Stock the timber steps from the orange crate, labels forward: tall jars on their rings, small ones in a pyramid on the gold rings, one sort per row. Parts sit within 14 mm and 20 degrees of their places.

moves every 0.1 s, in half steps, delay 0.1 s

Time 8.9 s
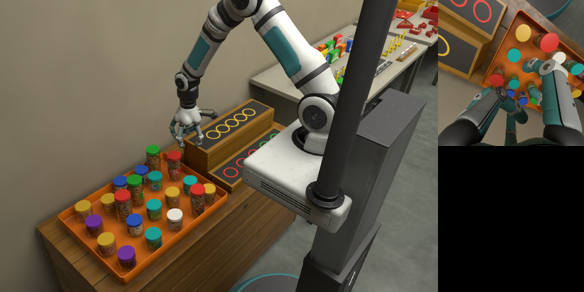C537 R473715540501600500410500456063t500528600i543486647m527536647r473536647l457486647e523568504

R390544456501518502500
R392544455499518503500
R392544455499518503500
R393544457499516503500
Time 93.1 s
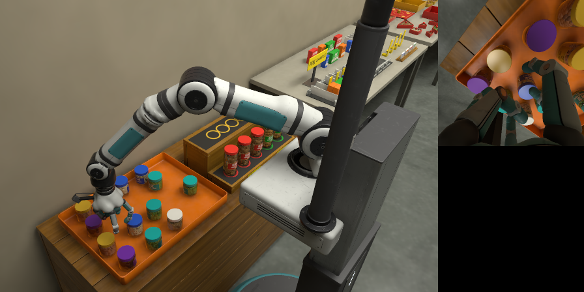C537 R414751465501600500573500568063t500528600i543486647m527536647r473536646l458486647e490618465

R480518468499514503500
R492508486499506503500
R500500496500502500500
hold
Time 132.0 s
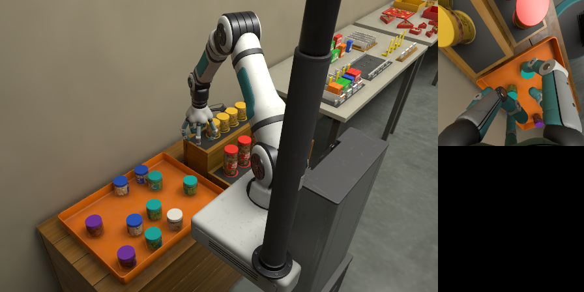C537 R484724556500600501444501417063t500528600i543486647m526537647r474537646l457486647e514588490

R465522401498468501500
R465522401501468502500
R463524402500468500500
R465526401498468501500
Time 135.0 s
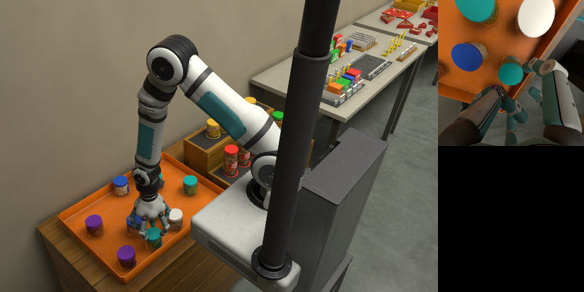C537 R450755466500600500536500407063t500528600i543486647m526537647r474537646l457486647e476594456

R502552503502500499500
R502538503
R503524501
R504512500
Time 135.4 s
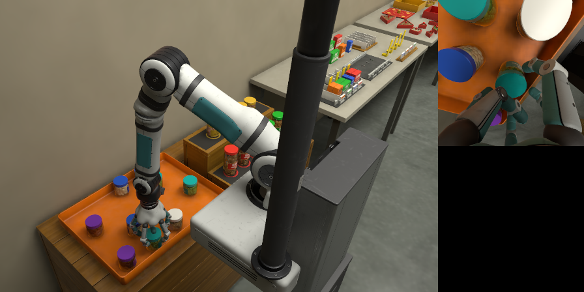C537 R450765467500600500536500407063t500528600i543486647m526537647r474537646l457486647e471603458

R502504499
hold
hold
hold
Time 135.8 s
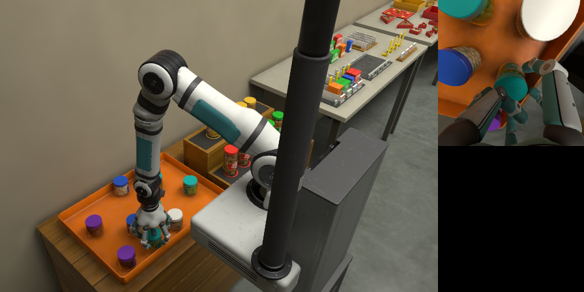C537 R450767466500600500536500407063t500528600i543486647m526537647r474537646l457486647e470605459

Ri489504500m494491500r506491500l511504500
hold
Ri489504500l511504500
Ri493502500r502497500l507502500
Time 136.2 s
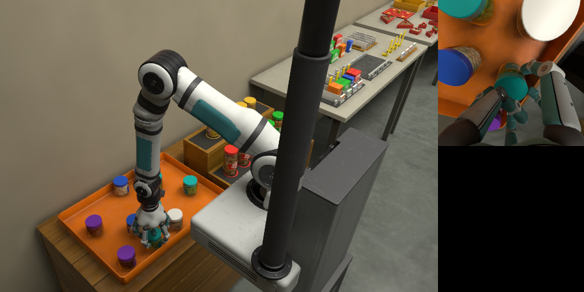C537 R450767466500600500536500407054t500528600i536488647m523531647r477531647l464488647e470605459

Ri489503499r502498500l511503499
Ri487504497m497497499r503496499l513504497
Ri485504496m497495499r503495499l515505496
R503500501i482504493m496494498r504494498l517505493
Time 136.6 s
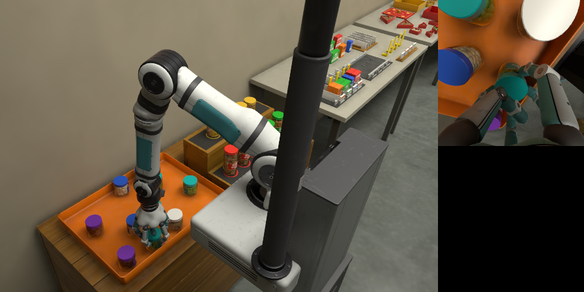C537 R450767467500600501536501407051t500528600i534489649m521529647r479530647l466489649e470604459

Rm495493498r504493497
Rm494492497r505492497l518505493
hold
hold
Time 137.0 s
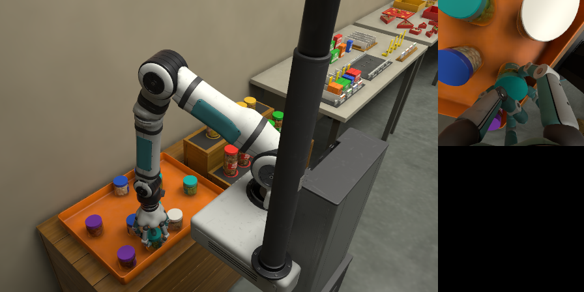C537 R450767467500600501536500407049t500528600i533489648m521528647r479529647l466489648e470605459

R503482501
R503460501
R503436501
R502420499
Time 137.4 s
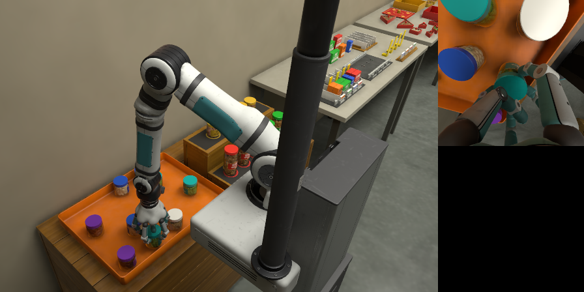C537 R450761467500600500536500407049t500528600i533488648m521528647r479528647l466489648e472601458

R502420499
R503428501
R503446501
R503466501
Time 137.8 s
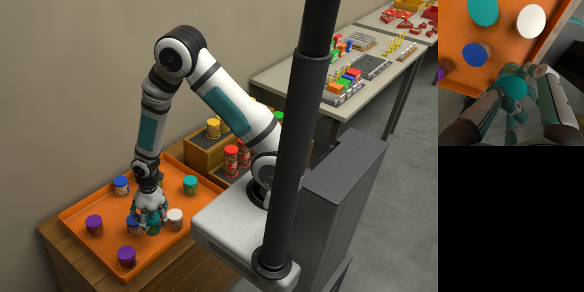C537 R450745467500600501536501407049t500528600i533488648m521528647r479528647l466489648e481587454

R500484500
hold
R503498501
hold
B500499500
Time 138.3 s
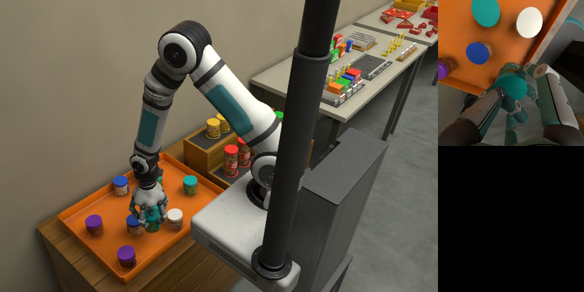C537 R450742467500600500536500407049t500528600i533488648m521528647r479528647l466489648e484584453

B500491500
B499477500
B499462500
R507496505498500501500 B499451500
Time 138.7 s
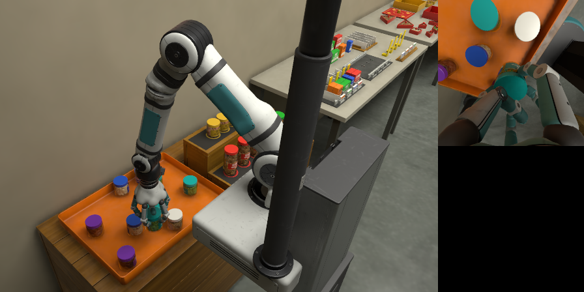C537 R452742469500600501536501407049t500528600i533488648m521528647r479528647l466489648e487584457

B499446500
B499449500
B499458500
B500471500
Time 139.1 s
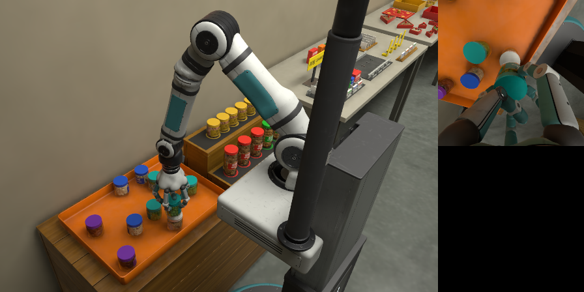C537 R468742488500600500536500407049t500528600i533488648m521528647r479528647l466489648e502584474

B500487500
hold
hold
hold
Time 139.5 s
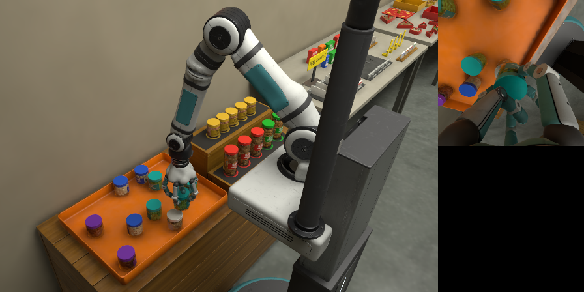C537 R473742493500600500536500407049t500528600i533488648m521528647r479528647l466489648e507584480

hold
hold
hold
hold
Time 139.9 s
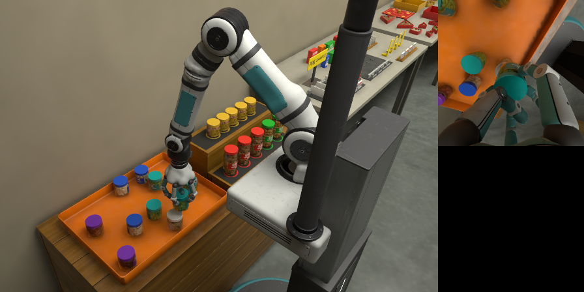C537 R472742493500600500536500407049t500528600i533488648m521528647r479528647l466489648e507584479

hold
hold
R509476511500502500500
R517456530500504500500
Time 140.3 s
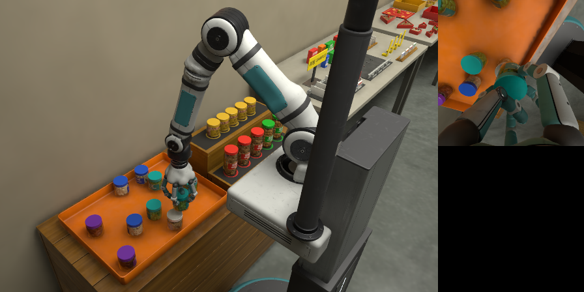C537 R472742493500600500536500407049t500528600i533488648m521528647r479528647l466489648e507584479

R528444558500510500500
R540440583500516500500
R547444600500520500500
R550452605500522500500
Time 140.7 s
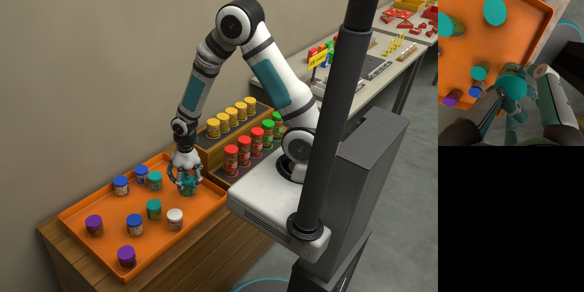C537 R478731505500600500529500404049t500528600i533488648m521528647r479528647l466489648e517577483

R549456608500522500500
R549458608502524499500
R550462609502524499500
R550466609502524499500
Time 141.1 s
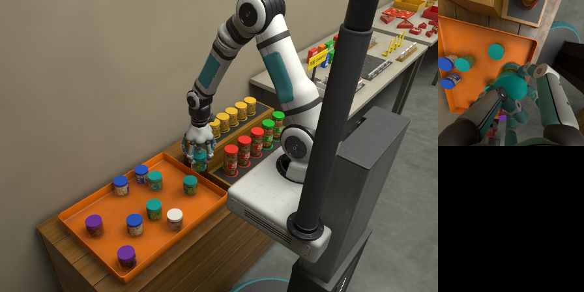C537 R488721528499600500512500401049t500528600i533488648m521528647r479528647l466489648e529573490

R551466611502526499500
R553468610502526499500
R552470608500526500500
R550470609500526500500
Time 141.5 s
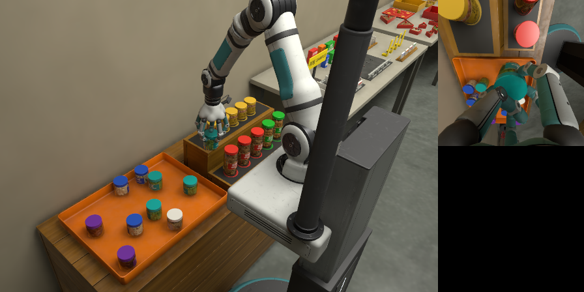C537 R500714553499600500492500400049t500528600i533488648m521528647r479528647l466489648e537574498

R551470611502526499500
R551472611502526499500
R550474609502526499500
R550476609502526499500
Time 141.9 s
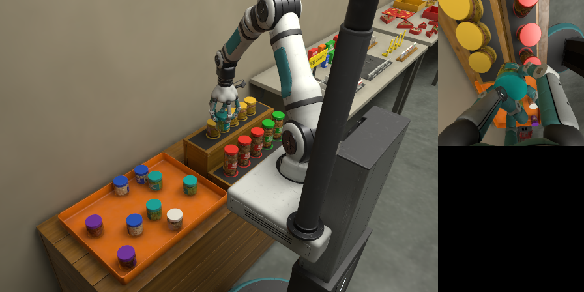C537 R511708578499600500472499404049t500528600i533488648m521528647r479528647l466489648e542578508

R552476608502526499500
R552476608502526499500
R550478609502524499500
R550480609500524500500
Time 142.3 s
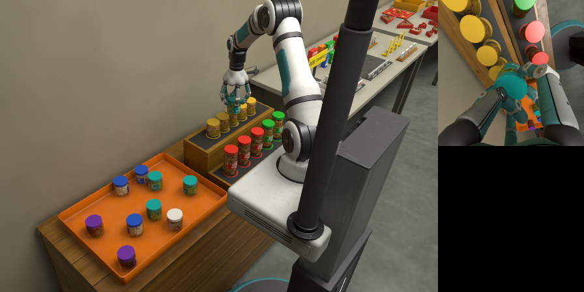C537 R522703603500600500453500412049t500528600i533488648m521528647r479528647l466489648e547587519

R547484604500522500500
R546486598503520501500
R539490586504516500500
R533494571503514501500
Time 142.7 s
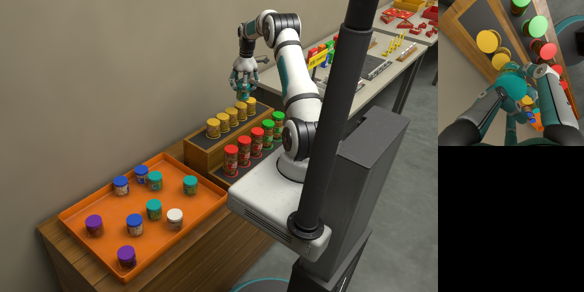C537 R533700626500600499439499421049t500528600i533488648m521528647r479528647l466489648e551603532

R519508546502510499500
R510524522502508499500
R503532505503506501500
R501532497503504501500
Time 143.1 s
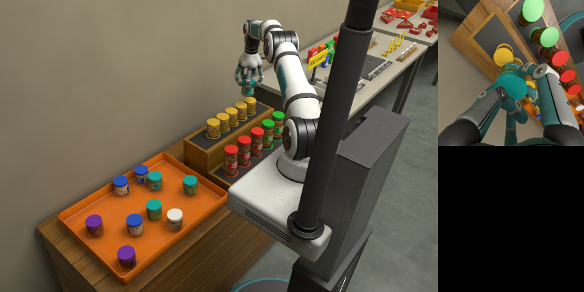C537 R538703638500600499432500426049t500528600i533488648m521528647r479528647l466489648e553618539

R500520496502504499500
R499506498
R499498498
hold
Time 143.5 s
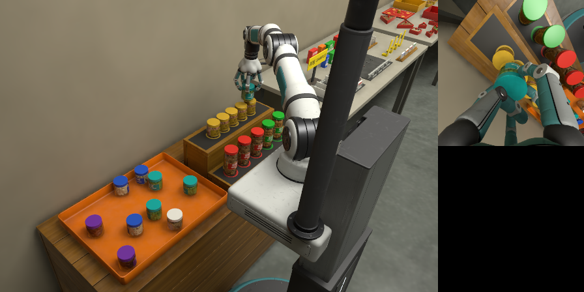C537 R538708638500600500430500428049t500528600i533488648m521528647r479528647l466489648e553620540

hold
hold
R500496496
R498496492
hold
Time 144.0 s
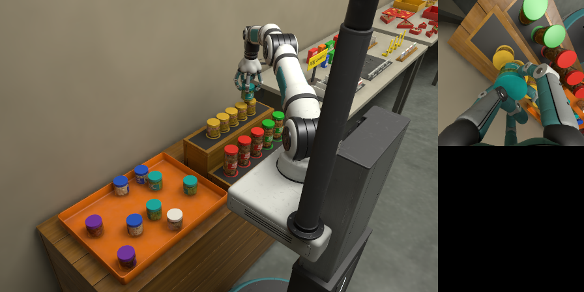C537 R538708638500600500430500428049t500528600i533488648m521528647r479528647l466489648e552620540

hold
R501496497
hold
R501498497
R499510498
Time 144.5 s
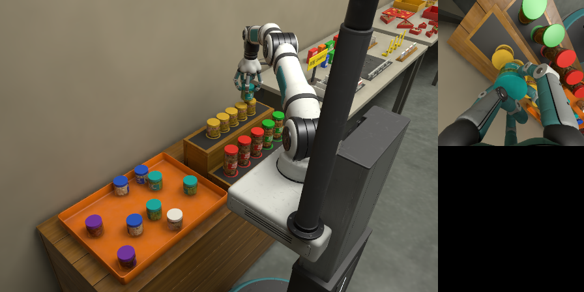C537 R537708637500600500430500428049t500528600i533488648m521528647r479528647l466489648e552619539

R496522498
R496520498
R499510498
hold
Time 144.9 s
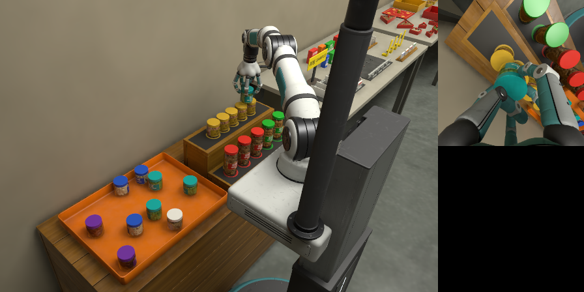C537 R537712638500600500430500428049t500528600i533488648m521528647r479528647l466489648e552621540

R500498496498500501500
hold
R501500497
hold
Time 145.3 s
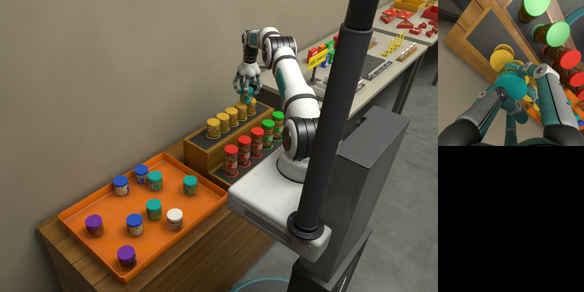C537 R537713638500600500430500428049t500528600i533488648m521528647r479528647l466489648e552622540

Ri504499500m504505500r498503500l496499500
Ri511496500m506509500r493509500l489496500
Rm506508498
Ri511496499m507509499r493509499l489496499
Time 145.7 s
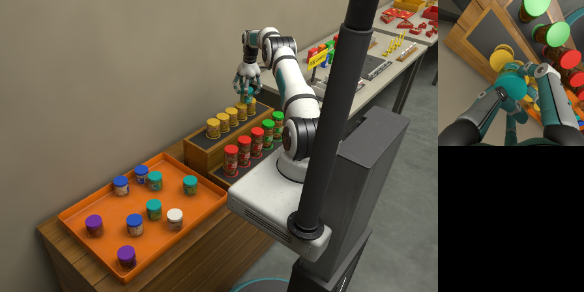C537 R537713638500600500430500428053t500528600i536487648m523531647r478531647l463488648e552623540

Ri504499499m502504500r498503500l496499499
Ri500501499m500501501l500500499
Rr501499500l503501499
hold
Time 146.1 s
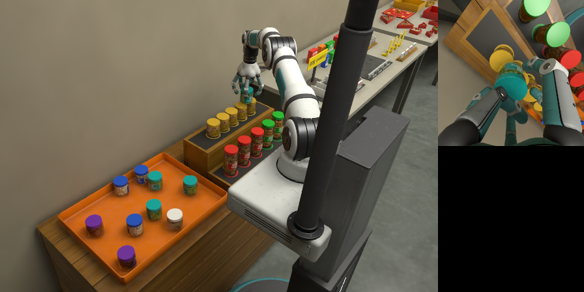C537 R537713638500600500430499428064t500528600i544485647m527537647r473537647l456485647e552623541

Rr501499500
hold
hold
R501474497
R497450495502504499500
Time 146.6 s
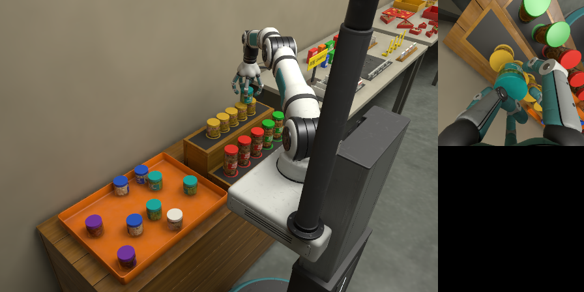C537 R537713638500600500430499428063t500528600i543485647m527537647r473536647l457486647e552623540

R483446478502510499500
R462458457500514500500
R439474436500520500500
R419490417500526500500
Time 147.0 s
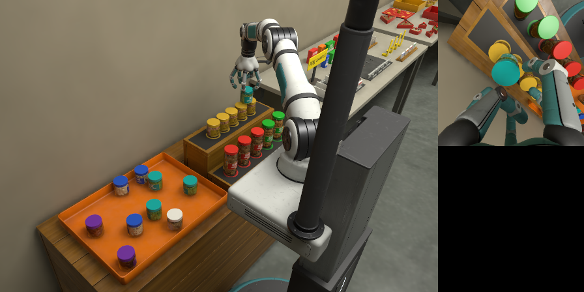C537 R533703633500600500426500433063t500528600i543485647m527537647r473536647l457486647e550612536

R411502408500528500500
R410512406498530501500
R411520408498532501500
R412524410500534500500
